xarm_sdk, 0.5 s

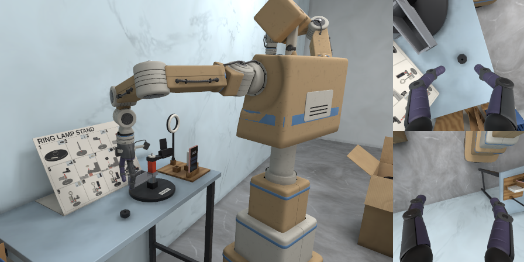R 351 -336 450, 1 1 -100, 0 100 1, 126, tips 0 -74 146, 0 74 147. L 261 565 129, -1 0 -100, -100 10 0, 58, tips 0 40 146, 0 -35 147. Base. Camera -589 962 555, 74 -62 -25, -64 -77 3
right.set_servo_cartesian([351.4, -336.1, 449.8, 179.7, 0.5, 180.0])
right.set_gripper_position(850)
right.move_thumb(0.0, -74.4, 146.1)
right.move_index(0.0, 73.6, 146.7)
left.set_servo_cartesian([260.9, 564.7, 128.7, 179.7, -0.3, -95.5])
left.set_gripper_position(394)
left.move_thumb(0.0, 40.3, 146.3)
left.move_index(0.0, -34.8, 146.5)
base.move(0.0, 0.0, 0.0)

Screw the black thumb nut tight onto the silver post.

right.set_servo_cartesian([351.7, -336.2, 449.6, 179.7, 0.5, 180.0])
left.set_servo_cartesian([247.8, 584.8, 63.2, 179.8, 0.1, -92.1])
left.set_gripper_position(333)
left.move_thumb(0.0, 32.9, 145.2)
left.move_index(0.0, -33.4, 146.4)
base.move(0.0, -0.1, 0.0)
